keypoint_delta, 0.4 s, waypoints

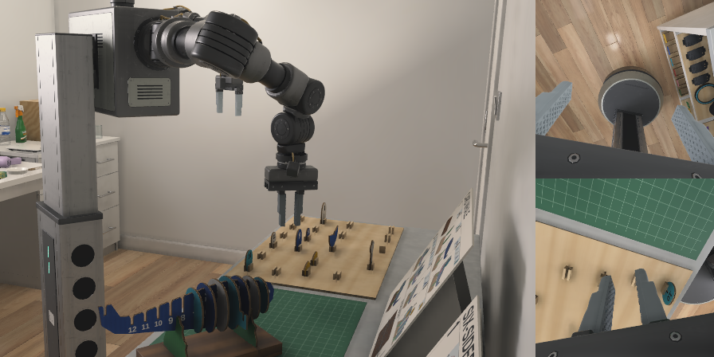R 58 354 1282, 0 100 0, -98 0 -22, 24. L -131 183 2066, 0 100 0, 59 0 -81, 110. Base. Camera 515, 1 20 98, 100 -3 0

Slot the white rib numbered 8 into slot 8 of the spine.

R554513647500501493499501506 L500500500 B500500500
